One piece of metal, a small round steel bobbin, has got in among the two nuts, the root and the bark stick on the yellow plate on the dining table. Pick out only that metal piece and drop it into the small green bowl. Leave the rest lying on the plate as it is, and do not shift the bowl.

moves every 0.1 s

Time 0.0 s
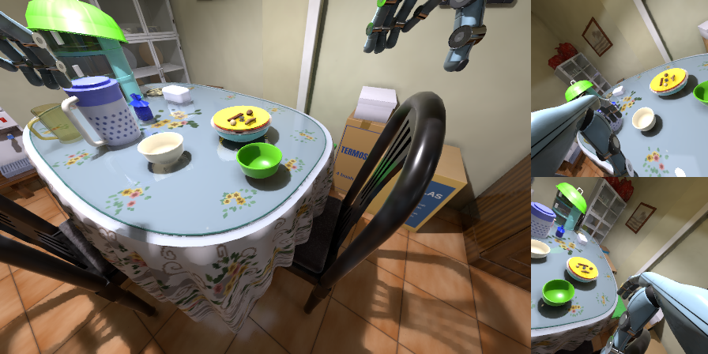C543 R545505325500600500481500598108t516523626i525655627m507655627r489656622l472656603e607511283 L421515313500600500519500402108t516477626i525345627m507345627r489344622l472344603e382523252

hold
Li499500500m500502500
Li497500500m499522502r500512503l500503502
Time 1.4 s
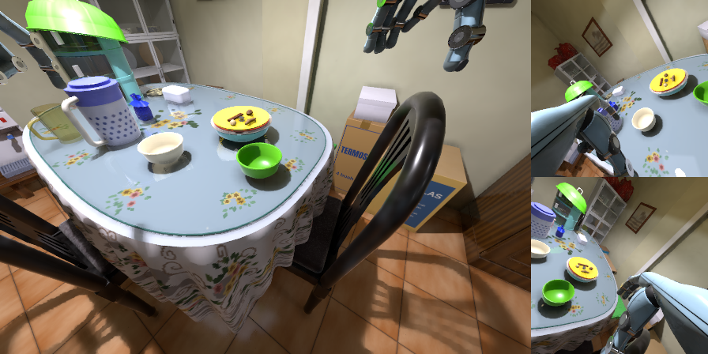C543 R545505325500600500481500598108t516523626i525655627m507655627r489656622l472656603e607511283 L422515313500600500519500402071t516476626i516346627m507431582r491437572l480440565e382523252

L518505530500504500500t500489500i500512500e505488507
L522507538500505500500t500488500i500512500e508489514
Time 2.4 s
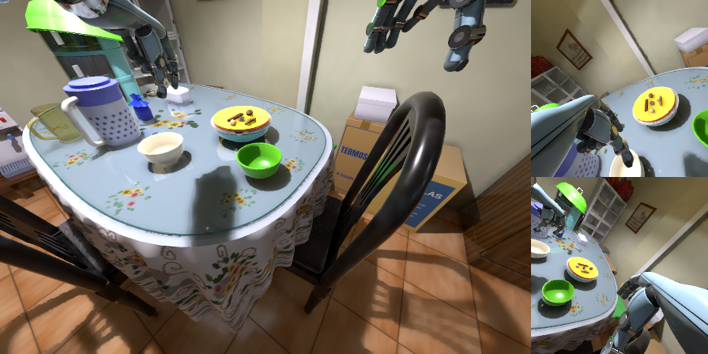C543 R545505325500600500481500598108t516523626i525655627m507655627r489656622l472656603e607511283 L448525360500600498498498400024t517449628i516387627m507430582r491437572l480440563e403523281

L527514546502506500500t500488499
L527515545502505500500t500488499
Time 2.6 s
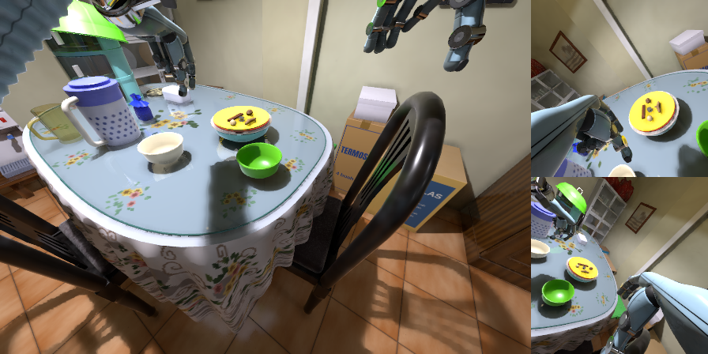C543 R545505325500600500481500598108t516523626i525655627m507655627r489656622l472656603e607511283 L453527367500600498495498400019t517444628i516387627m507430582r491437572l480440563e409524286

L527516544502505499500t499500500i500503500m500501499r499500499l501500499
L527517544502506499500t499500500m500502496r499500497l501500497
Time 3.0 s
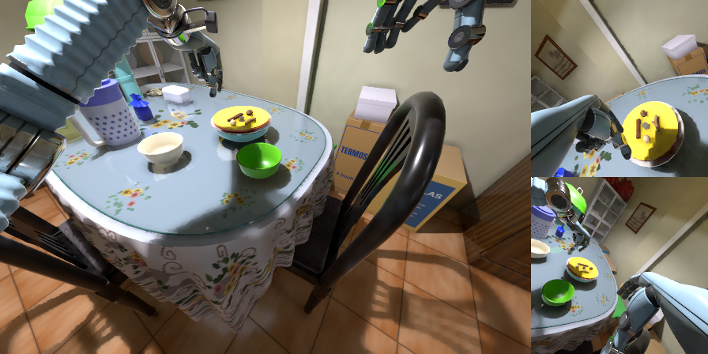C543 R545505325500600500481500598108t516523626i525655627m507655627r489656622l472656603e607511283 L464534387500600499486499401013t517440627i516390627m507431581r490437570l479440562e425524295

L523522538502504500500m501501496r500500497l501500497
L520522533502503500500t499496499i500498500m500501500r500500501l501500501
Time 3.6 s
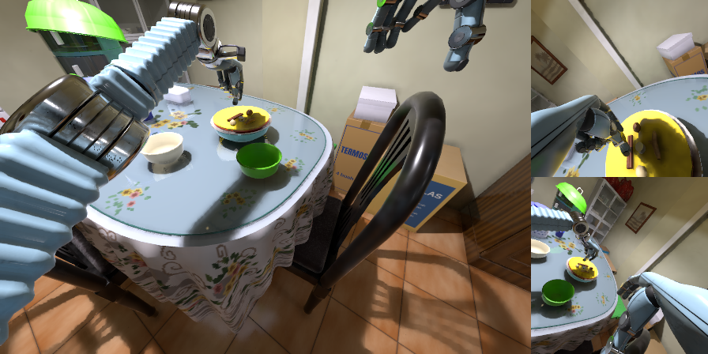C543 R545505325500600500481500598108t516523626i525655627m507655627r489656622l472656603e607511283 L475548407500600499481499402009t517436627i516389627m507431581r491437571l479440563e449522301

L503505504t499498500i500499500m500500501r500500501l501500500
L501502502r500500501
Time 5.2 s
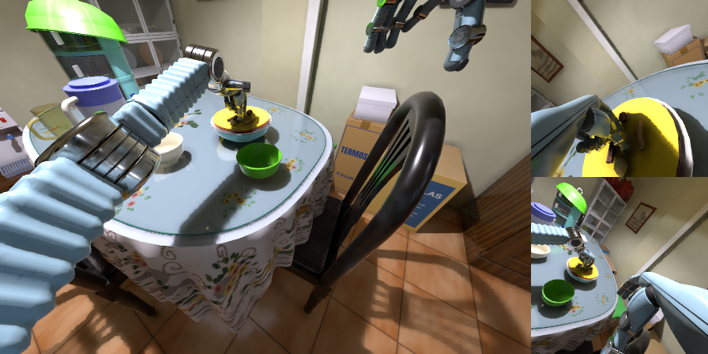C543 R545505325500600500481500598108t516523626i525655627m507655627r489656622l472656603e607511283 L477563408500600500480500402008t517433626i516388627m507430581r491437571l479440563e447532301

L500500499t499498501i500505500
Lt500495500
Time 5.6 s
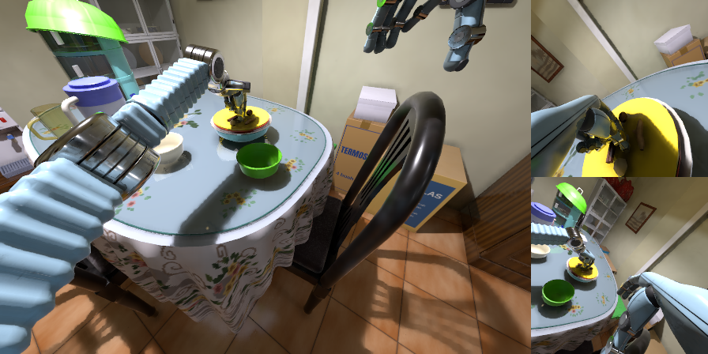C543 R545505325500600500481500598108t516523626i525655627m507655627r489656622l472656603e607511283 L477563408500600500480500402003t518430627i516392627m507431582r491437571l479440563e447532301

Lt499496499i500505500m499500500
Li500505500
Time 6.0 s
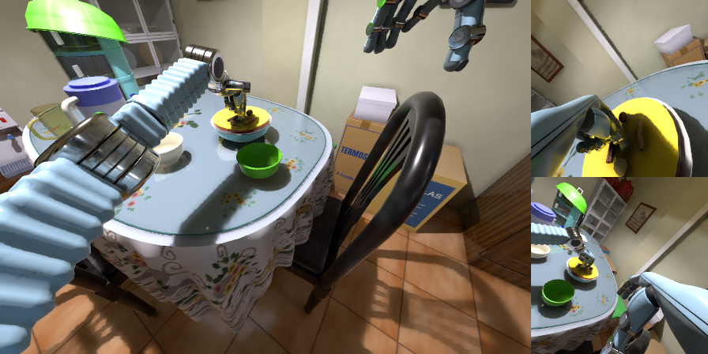C543 R545505325500600500481500598108t516523626i525655627m507655627r489656622l472656603e607511283 L477563408500600500480500402000t518428627i517393627m506431581r491437571l479440563e447532301

L500500500t499498500i501506499m501501496r500500496l501500497
Lt499497499i501507499l501500496
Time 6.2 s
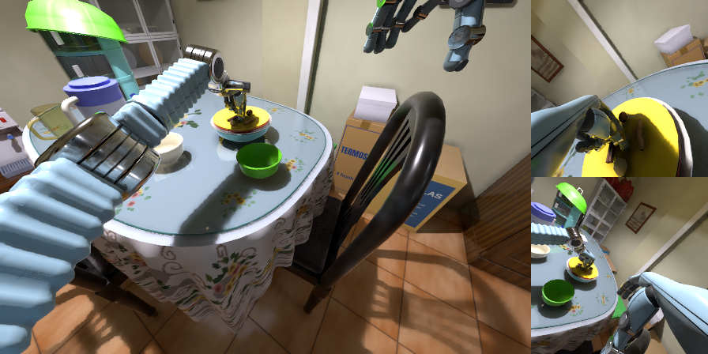C543 R545505325500600500481500598108t516523626i525655627m507655627r489656622l472656603e607511283 L477563408500600500480500402000t517429627i517395627m506431580r491437569l479440561e447532301

L500498500m501501496r500500496l501500496
L500493499t499496500m501501496r499500496l501500496
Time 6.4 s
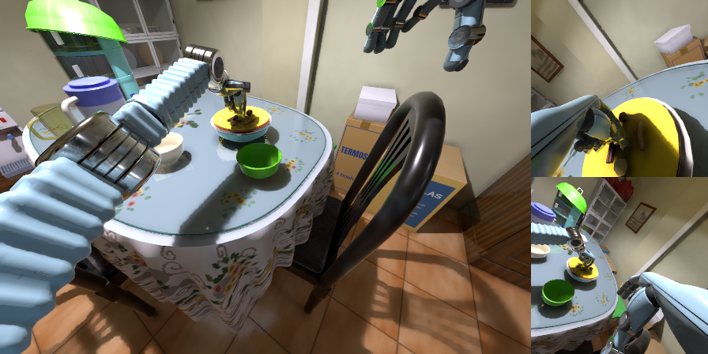C543 R545505325500600500481500598108t516523626i525655627m507655627r489656622l472656603e607511283 L477563408500600500480500402000t519427627i517395627m506433581r491438567l480440558e447532301

L500486499i500506499m501501496r499500496
L500476500t498494497i501510498m501501496r499500496l501500497
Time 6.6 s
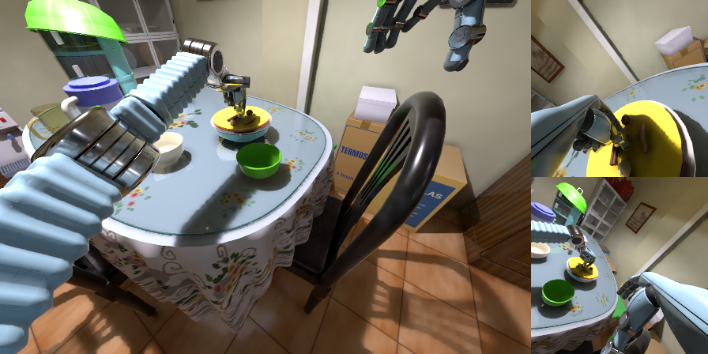C543 R545505325500600500481500598108t516523626i525655627m507655627r489656622l472656603e607511283 L477559408500600500480500402000t519427628i516395627m506434580r491438564l479440556e447531301

L500472499m501501496r500500496l500500497
L500480499m501501496r500500496l500500497
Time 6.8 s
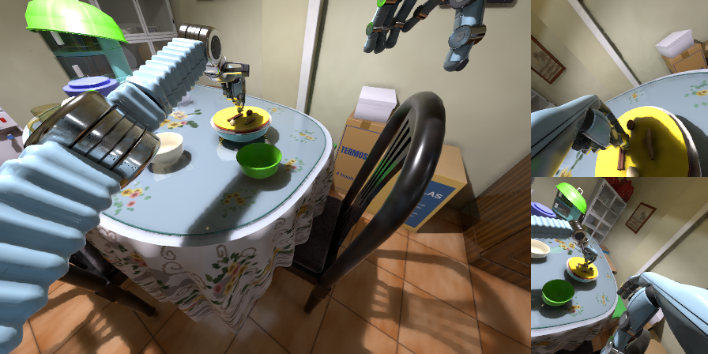C543 R545505325500600500481500598108t516523626i525655627m507655627r489656622l472656603e607511283 L477555408500600500480500402000t519426627i516395627m506436580r491438563l479439555e449526301

Lm501501496l500499497
Lm501501496r499499498
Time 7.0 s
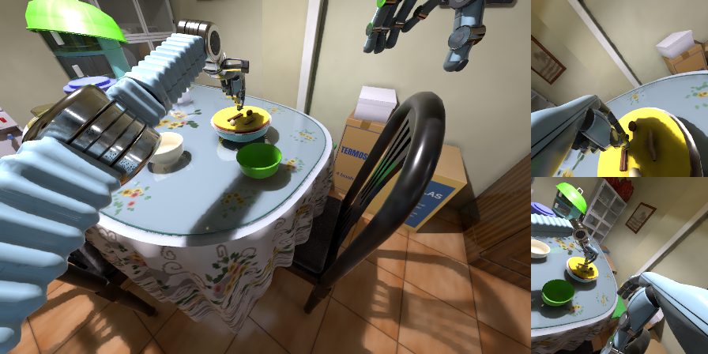C543 R545505325500600500481500598108t516523626i525655627m507655627r489656622l472656603e607511283 L477553408500600500480500402000t519427626i516396627m506437579r491438560l479439553e450525301

hold
Lm501501496r499498498l500499498
hold
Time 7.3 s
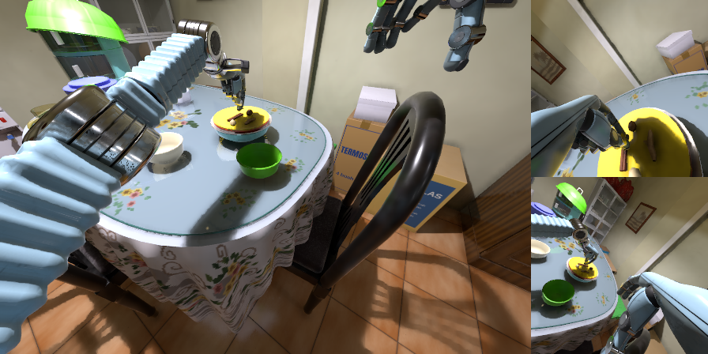C543 R545505325500600500481500598108t516523626i525655627m507655627r489656622l472656603e607511283 L477553408500600500480500402000t519427627i516396627m506437579r490437559l478438551e450525301

L502497494
L505494484
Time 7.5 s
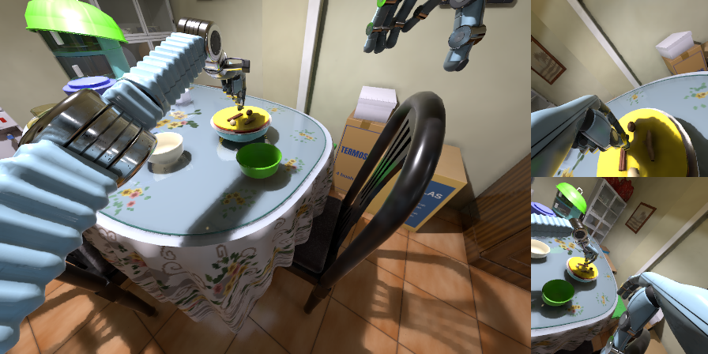C543 R545505325500600500481500598108t516523626i525655627m507655627r489656622l472656603e607511283 L477552406500600500480500402000t519427627i516396627m506438579r490436558l478437551e448526301

L508494473
L511496463e461516493
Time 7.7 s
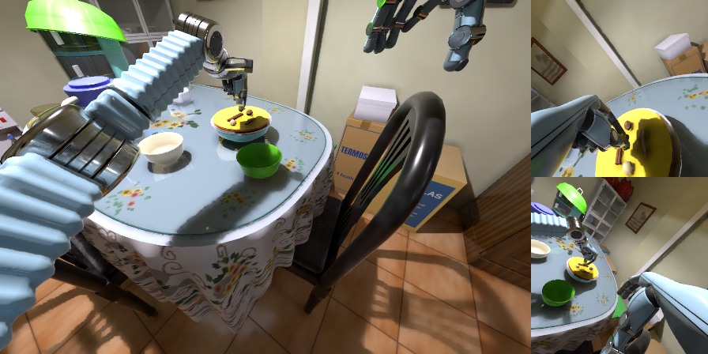C543 R545505325500600500481500598108t516523626i525655627m507655627r489656622l472656603e607511283 L479551402500600501481501402000t519427627i516396627m506438579r490436558l478437551e441530300

L513498456
L514500451
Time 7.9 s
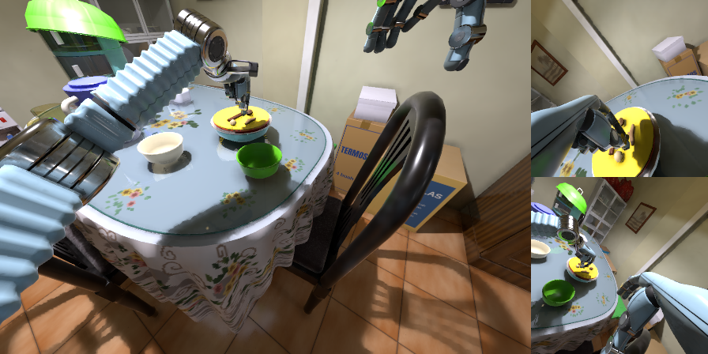C543 R545504325500600500481500598108t516523626i525655627m507655627r489656622l472656603e607511283 L483551390500600501481501402000t519427627i516396627m506438579r490436558l478437551e433533298

L515502450
L515505449
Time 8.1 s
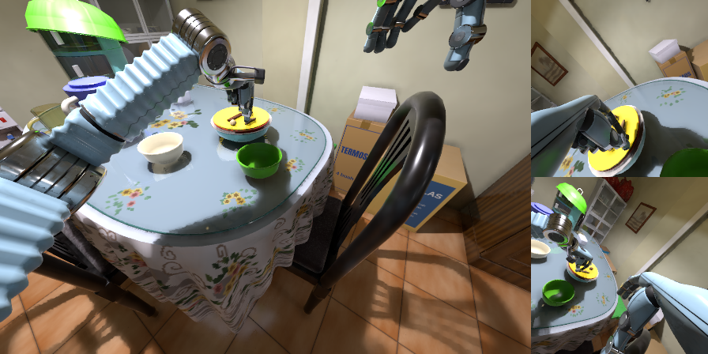C543 R545504325500600500481500598108t516523626i525655627m507655627r489656622l472656603e607511283 L486551379500600502481502402000t519427627i516396627m506438579r490436558l478437551e427536296

L515506450
L515507451e489506495
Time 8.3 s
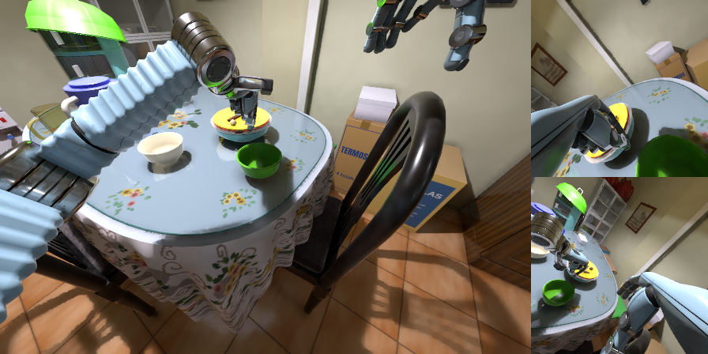C543 R545504325500600500481500598108t516523626i525655627m507655627r489656622l472656603e607511283 L489552371500600502481502402000t519427627i516396627m506438579r490436558l478437551e424539295

L515510454e492505496
L512515460
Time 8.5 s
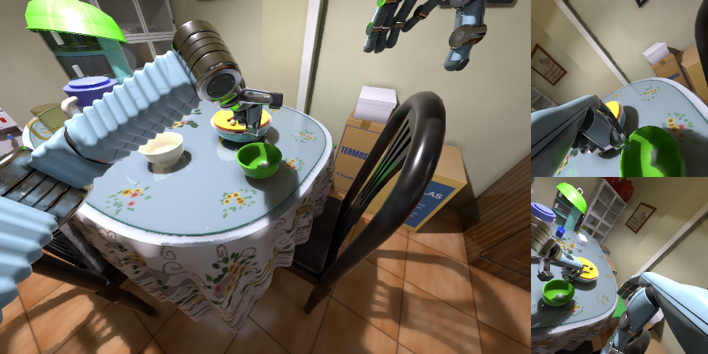C543 R545504325500600500481500598108t516523626i525655627m507655627r489656622l472656603e607511283 L492554361500600502481502402000t519427627i516396627m506438579r490436558l478437551e421541294

L509521471
L506526483
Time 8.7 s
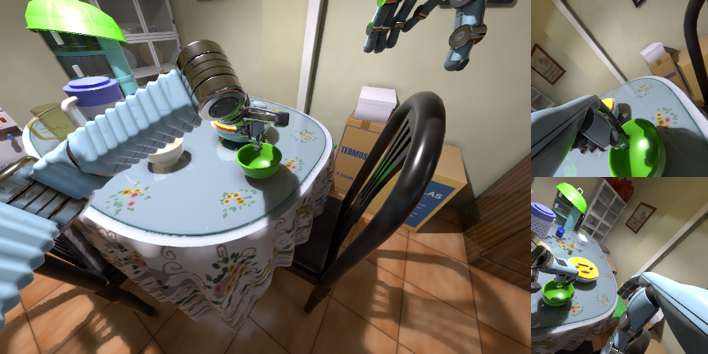C543 R545504325500600500481500598108t516523626i525655627m507655627r489656622l472656603e607511283 L494559354500600501481501402000t519427627i516396627m506438579r490436558l478437551e420544293

L503527492499500500500
L501525497
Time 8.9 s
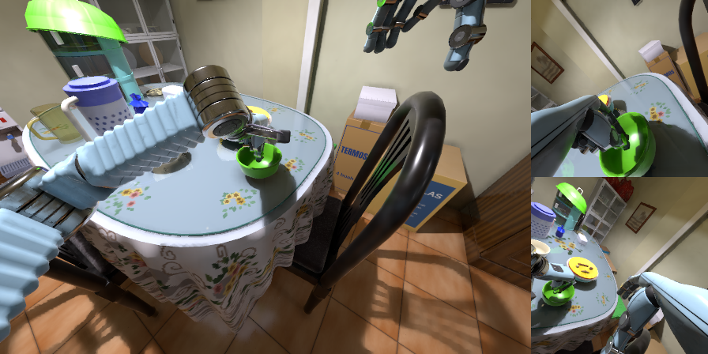C543 R545504325500600500481500598108t516523626i525655627m507655627r489656622l472656603e607511283 L495566352500600501481501402000t519427627i516396627m506438579r490436558l478437551e420547292

L500521498499500500500
L500516499t497494498r500499499
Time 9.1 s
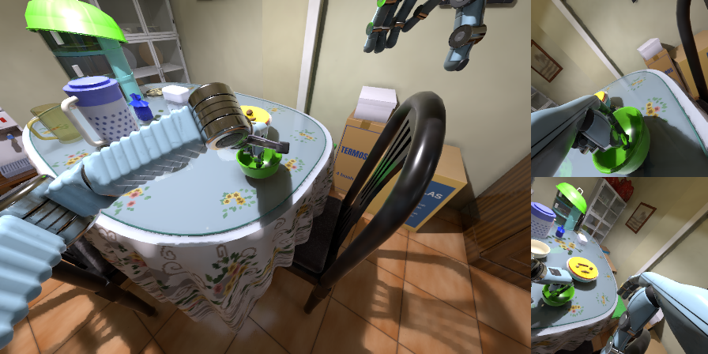C543 R545504325500600500481500598108t516523626i525655627m507655627r489656622l472656603e607511283 L495570352500600500481500402000t519427627i516396627m506438579r490436558l478437551e419550291

L500509500
hold
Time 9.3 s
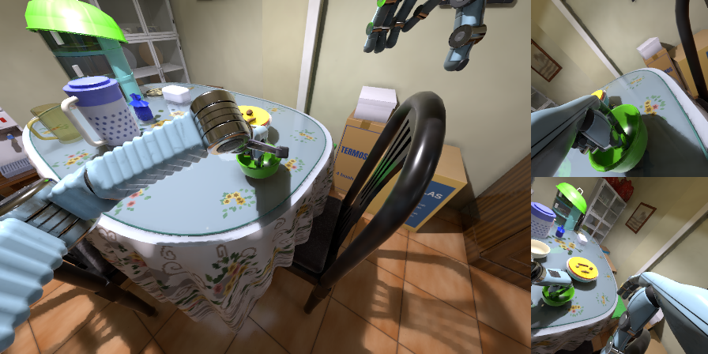C543 R545504325500600500481500598108t516523626i525655627m507655627r489656622l472656603e607511283 L495572352500600500481500402000t518428627i516396627m506438579r490436557l478437551e419552291

L500500499
hold
hold
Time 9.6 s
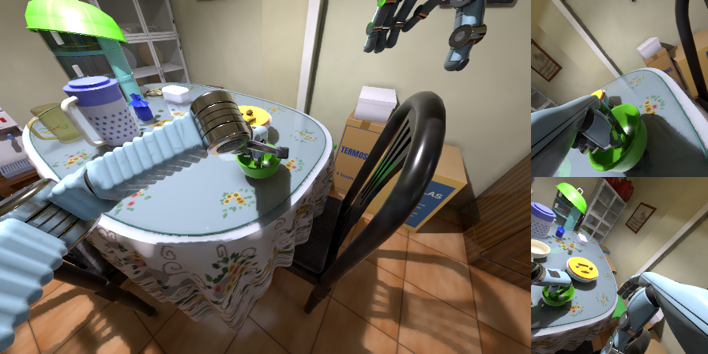C543 R545504325500600500481500598108t516523626i525655627m507655627r489656622l472656603e607511283 L495572352500600500481500402000t518428627i517396627m506438579r490436557l478437551e419552291

hold
Lt498495498i501506499m501501497
Lt499498500i500502500m500500499
Lt500501500i500499500m500500499
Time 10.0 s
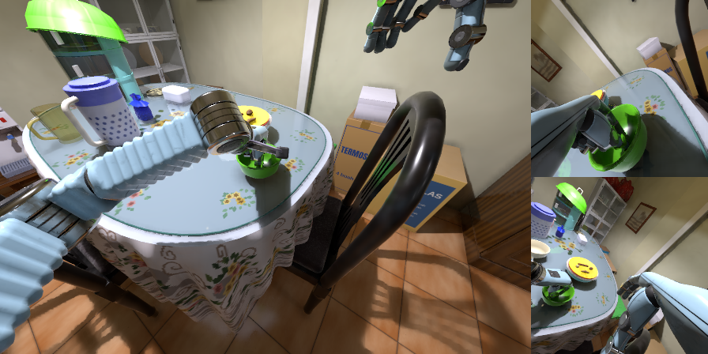C543 R545504325500600500481500598108t516523626i525655627m507655627r489656622l472656603e607511283 L495572352500600500481500402000t518428627i516396627m506438579r490436557l478437551e419552291

Lt500503500i500497500m500500499
Lt500504502i500495500m500500499
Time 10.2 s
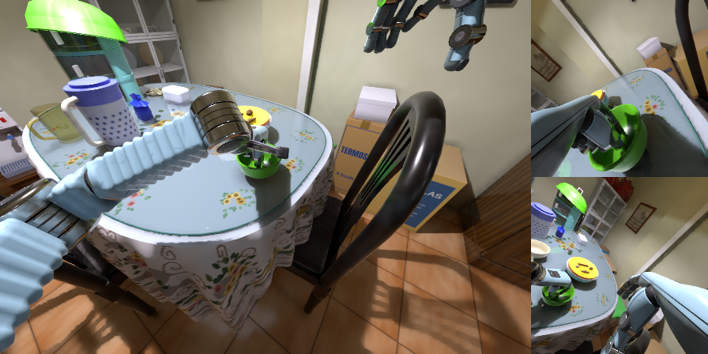C543 R545504325500600500481500598108t516523626i525655627m507655627r489656622l472656603e607511283 L495572352500600500481500402000t519429627i516394627m505438579r490436557l478437551e419552291

Lt499505499i500493500m501498500r500501506l501501505
Lt498504499i500495500m501496502r500501505l501501504
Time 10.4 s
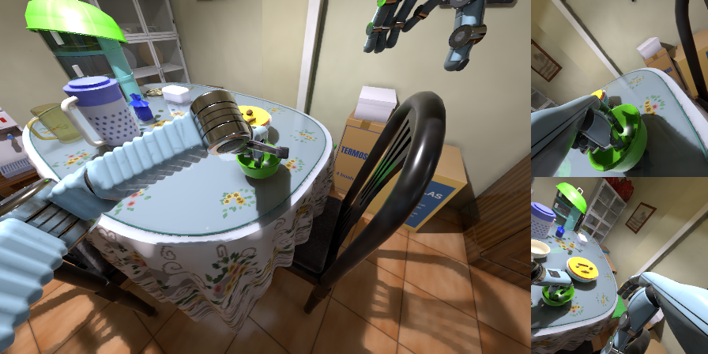C543 R545504325500600500481500598108t516523626i525655627m507655627r489656622l472656603e607511283 L495572352500600500481500402003t519433628i516389627m506437579r490437560l478438553e419552291

Lt498501498i500498500m501496502r500501509l502501508
Lt498501500m501496502r500500505l501499504
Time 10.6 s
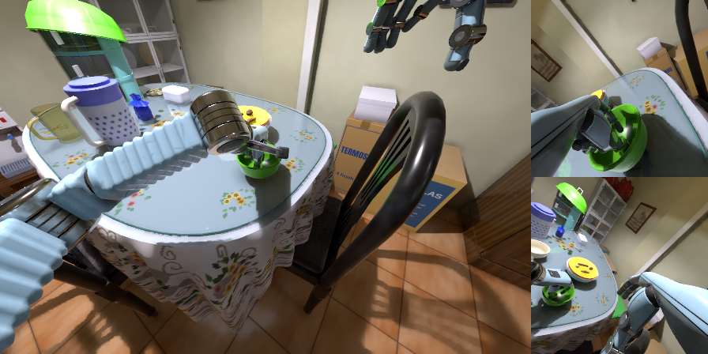C543 R545504325500600500481500598108t516523626i525655627m507655627r489656622l472656603e607511283 L495572352500600500481500402009t517436629i516388627m506433581r491437565l479439557e419552291

Lt500497499m501498500l500499504
Lt500497498m501499500r500500503l501500502
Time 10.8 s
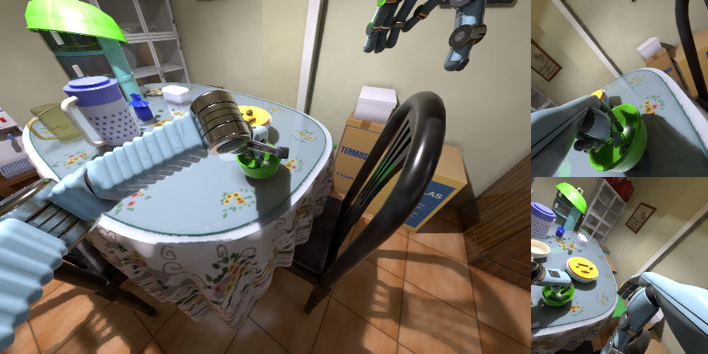C543 R545504325500600500481500598108t516523626i525655627m507655627r489656622l472656603e607511283 L495572352500600500481500402010t517436628i516388627m507431582r491437566l479438559e419552291

Ll501500502
L500498500r500500503
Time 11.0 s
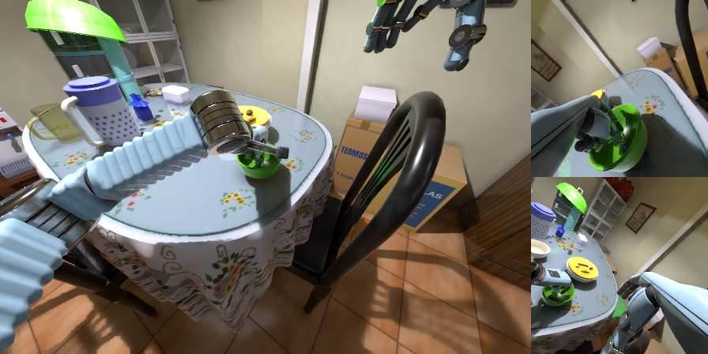C543 R545504325500600500481500598108t516523626i525655627m507655627r489656622l472656603e607511283 L495572352500600500481500402009t518435627i516389627m507430581r491437568l479439560e419552291

L500491500m500501500r500500503l501500502
L500483500
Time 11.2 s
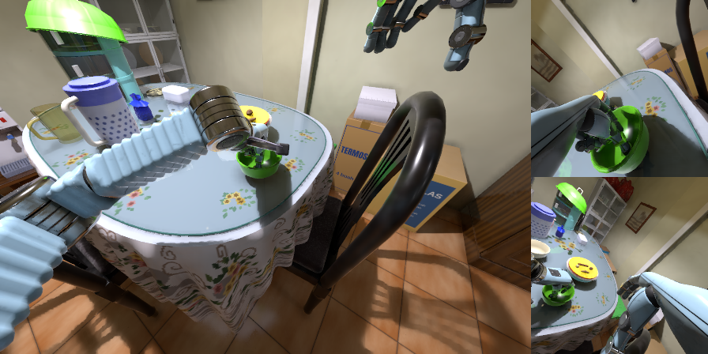C543 R545504325500600500481500598108t516523626i525655627m507655627r489656622l472656603e607511283 L495570352500600500481500402009t518435627i516389627m507430581r491437570l479439562e420551291

L500474499
L500468499t499506500i500493500l501501501e502478505
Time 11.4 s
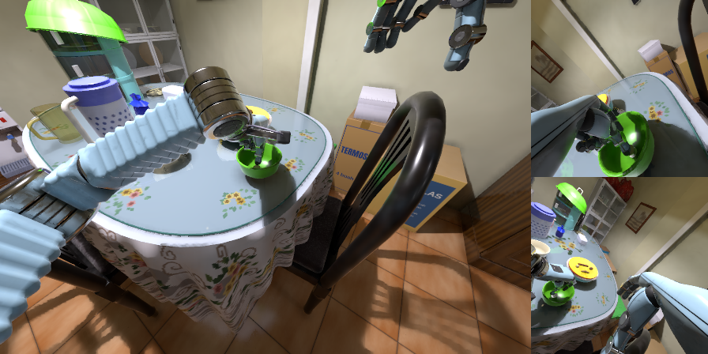C543 R545504325500600500481500598108t516523626i525655627m507655627r489656622l472656603e607511283 L495564352500600500481500402009t518435627i516388627m507430581r491437571l479439562e420548292

L497462499t499516501i500481500
L493458499t499526500i500470500
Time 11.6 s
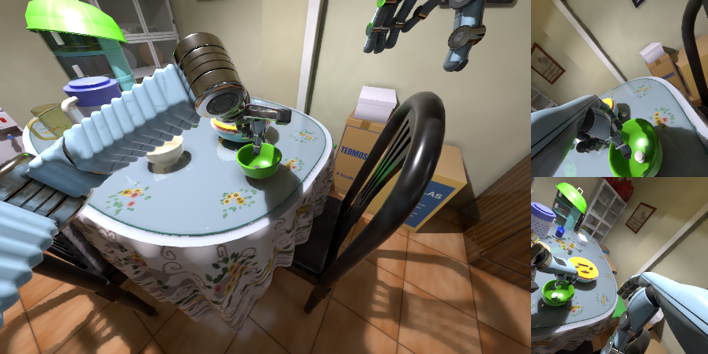C543 R545505325500600500481500598108t516523626i525655627m507655627r489656622l472656603e607511283 L494555352500600500481500402024t518444628i516376628m507431582r491437571l479439563e420542293

L488460497t499527501i500465499
L482462496t499527499i500476500
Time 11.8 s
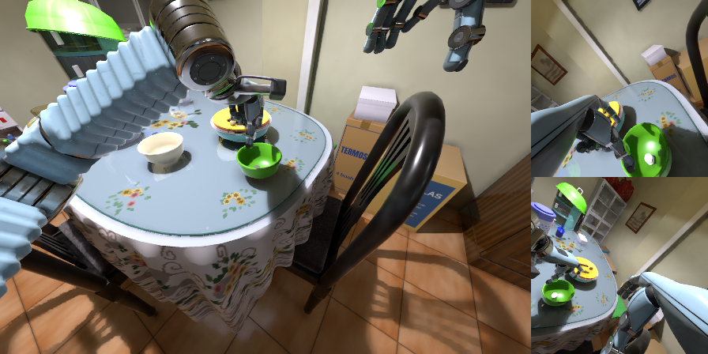C543 R545505325500600500481500598108t516523626i525655627m507655627r489656622l472656603e607511283 L492549352500600500481500402047t517458628i516358628m507431582r491437571l479439563e420538293

L478467496i500487499
L477473496t499512498
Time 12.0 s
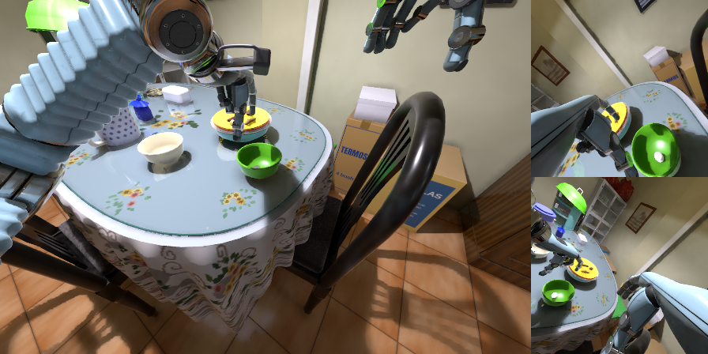C543 R545505325500600500481500598108t516523626i525655627m507655627r489656622l472656603e607511283 L486540351500600500481500402069t516474627i516345628m507431582r491437571l479439563e417534292

L480480496t500505499
L483486496
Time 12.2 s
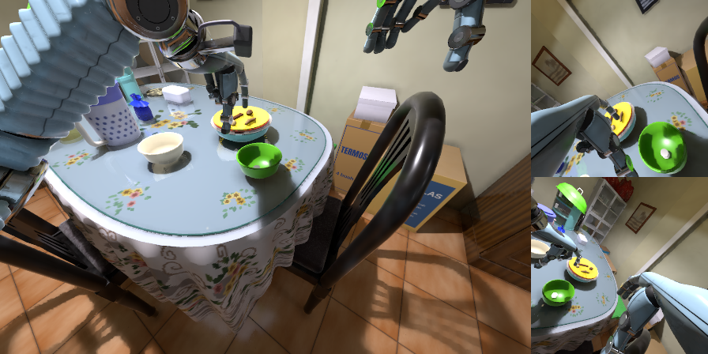C543 R545505325500600500481500598108t516523626i525655627m507655627r489656622l472656603e607511283 L482536350500600500481500402072t516477627i516345627m507431582r491437571l479439563e415532291

L489492497
hold
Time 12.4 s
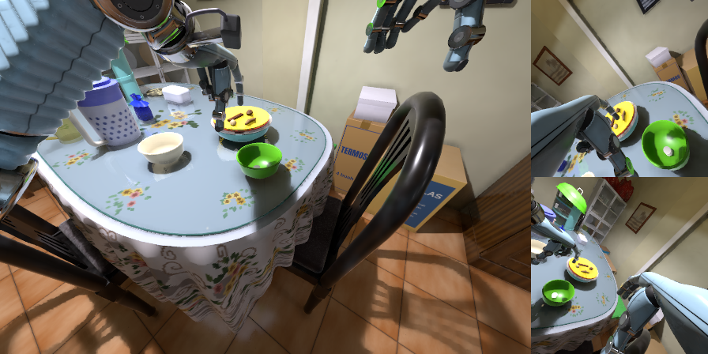C543 R545505325500600500481500598108t516523626i525655627m507655627r489656622l472656603e607511283 L480535349500600500481500402072t516477627i516345627m507431582r491437571l479439563e413531290

hold
hold
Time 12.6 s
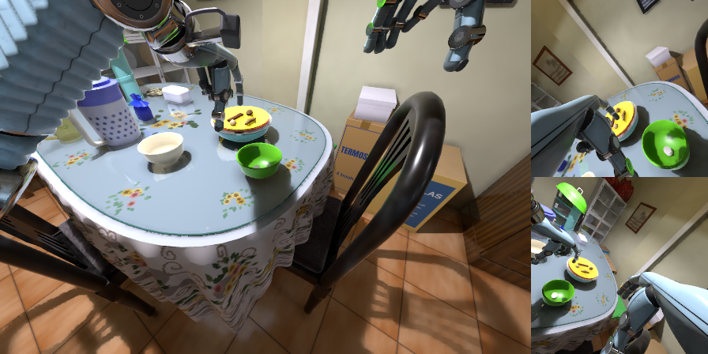C543 R545505325500600500481500598108t516523626i525655627m507655627r489656622l472656603e607511283 L480535349500600500481500402073t516477627i516345627m507431582r491437571l479439563e413531290

hold
hold
